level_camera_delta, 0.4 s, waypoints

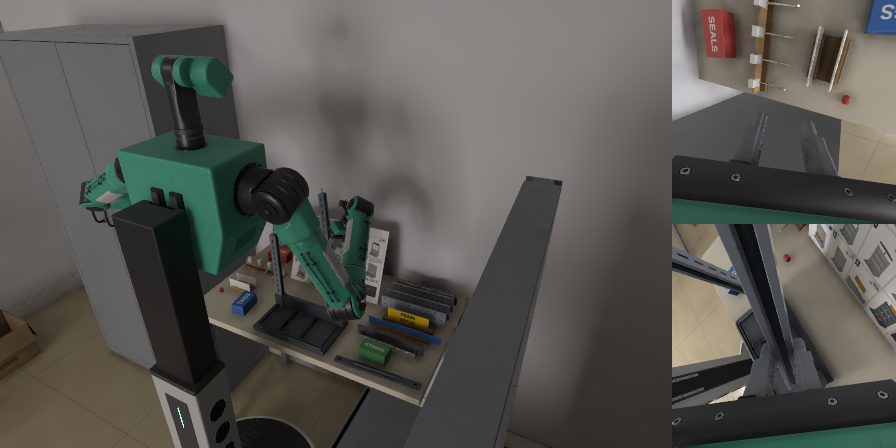R -51 853 1397, -53 83 16, 73 36 58, 20. L -491 913 1594, 18 94 30, -47 35 -81, 36. Base. Camera 1149, -2 48 88, 100 4 0

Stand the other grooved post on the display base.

R495485446526500520481 L499500500500500500500 B500500500
